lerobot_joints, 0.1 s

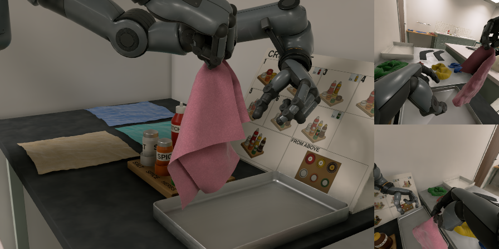R joints 80 65 -73 102 -106 43 -104, 594 -10 305, 2 54 -84, 100 -4 0, 0, tips 13 45 121, 24 52 122, 6 45 63, -14 43 56. L joints 52 19 5 49 72 -93 -17, 665 145 186, -47 -56 -68, -77 64 0, 33, tips 17 -12 123, 27 -80 125, 6 -44 75, -13 -40 67. Torso joints 707. Base. Camera 750 -622 390, -29 91 -28, 95 31 1
{"right_j1.pos": 79.9, "right_j2.pos": 65.2, "right_j3.pos": -73.0, "right_j4.pos": 101.9, "right_j5.pos": -105.5, "right_j6.pos": 42.6, "right_j7.pos": -103.7, "right_grip.pos": 0, "right_thumb_x.pos": 12.5, "right_thumb_y.pos": 44.6, "right_thumb_z.pos": 120.5, "right_index_x.pos": 23.9, "right_index_y.pos": 51.6, "right_index_z.pos": 122.4, "right_middle_x.pos": 5.6, "right_middle_y.pos": 45.1, "right_middle_z.pos": 63.4, "right_ring_x.pos": -13.5, "right_ring_y.pos": 42.6, "right_ring_z.pos": 56.2, "left_j1.pos": 52.3, "left_j2.pos": 19.2, "left_j3.pos": 4.8, "left_j4.pos": 48.5, "left_j5.pos": 71.6, "left_j6.pos": -92.6, "left_j7.pos": -16.6, "left_grip.pos": 35, "left_thumb_x.pos": 16.8, "left_thumb_y.pos": -12.3, "left_thumb_z.pos": 123.4, "left_index_x.pos": 26.6, "left_index_y.pos": -80.1, "left_index_z.pos": 124.6, "left_middle_x.pos": 5.6, "left_middle_y.pos": -43.9, "left_middle_z.pos": 75.1, "left_ring_x.pos": -13.1, "left_ring_y.pos": -40.3, "left_ring_z.pos": 66.9, "t1.pos": 707.2, "forward.pos": 0.0, "left.pos": 0.0, "turn_left.pos": 0.0}

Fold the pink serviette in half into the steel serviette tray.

{"right_j1.pos": 79.9, "right_j2.pos": 65.2, "right_j3.pos": -73.0, "right_j4.pos": 101.9, "right_j5.pos": -105.6, "right_j6.pos": 42.6, "right_j7.pos": -103.7, "right_grip.pos": 0, "right_thumb_x.pos": 19.7, "right_thumb_y.pos": 61.7, "right_thumb_z.pos": 112.6, "right_index_x.pos": 23.0, "right_index_y.pos": 34.2, "right_index_z.pos": 113.3, "right_middle_x.pos": 5.6, "right_middle_y.pos": 45.1, "right_middle_z.pos": 63.3, "right_ring_x.pos": -13.4, "right_ring_y.pos": 42.3, "right_ring_z.pos": 56.6, "left_j1.pos": 48.8, "left_j2.pos": 17.5, "left_j3.pos": 4.6, "left_j4.pos": 54.3, "left_j5.pos": 70.9, "left_j6.pos": -92.2, "left_j7.pos": -14.1, "left_grip.pos": 35, "left_thumb_x.pos": 16.9, "left_thumb_y.pos": -12.0, "left_thumb_z.pos": 123.2, "left_index_x.pos": 26.2, "left_index_y.pos": -80.4, "left_index_z.pos": 124.6, "left_middle_x.pos": 5.6, "left_middle_y.pos": -44.0, "left_middle_z.pos": 75.4, "left_ring_x.pos": -13.2, "left_ring_y.pos": -40.3, "left_ring_z.pos": 67.0, "t1.pos": 707.2, "forward.pos": 0.0, "left.pos": 0.0, "turn_left.pos": 0.0}
